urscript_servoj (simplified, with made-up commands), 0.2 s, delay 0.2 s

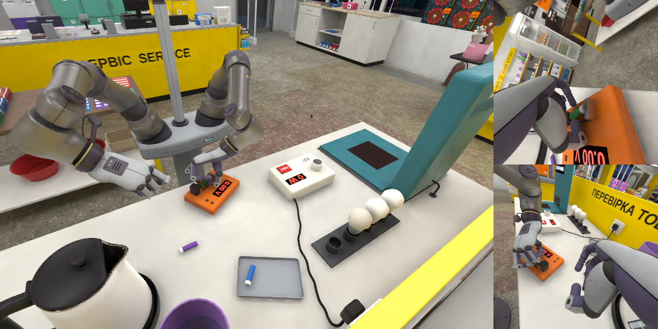R joints 7 42 44 20 82 -46, 587 -284 152, -23 25 -94, 74 68 0, 7, tips 17 31 113, 25 71 115, 5 36 98, -11 31 88. L joints -25 57 62 36 61 -129, 541 -126 31, 29 -37 -88, 63 77 -12, 8, tips 17 -30 112, 25 -72 114, 6 -36 97, -11 -30 87. Camera 1084 -318 600, -63 43 -64, 54 84 2
right: servoj([0.1235, 0.7269, 0.7594, 0.3535, 1.4324, -0.8045])
right: rq_move(239)
right: set_thumb([0.017, 0.031, 0.113])
right: set_index([0.025, 0.071, 0.115])
right: set_middle([0.005, 0.036, 0.098])
right: set_ring([-0.011, 0.031, 0.088])
left: servoj([-0.4340, 1.0006, 1.0892, 0.6324, 1.0605, -2.2443])
left: rq_move(236)
left: set_thumb([0.017, -0.030, 0.112])
left: set_index([0.025, -0.072, 0.114])
left: set_middle([0.006, -0.036, 0.097])
left: set_ring([-0.011, -0.030, 0.087])

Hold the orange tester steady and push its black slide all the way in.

right: set_thumb([0.017, 0.031, 0.112])
left: servoj([-0.4601, 0.9814, 0.9845, 0.6008, 1.1476, -2.1445])
left: rq_move(243)
left: set_thumb([0.018, -0.031, 0.113])
left: set_index([0.025, -0.071, 0.115])
left: set_middle([0.005, -0.036, 0.098])
left: set_ring([-0.011, -0.031, 0.087])
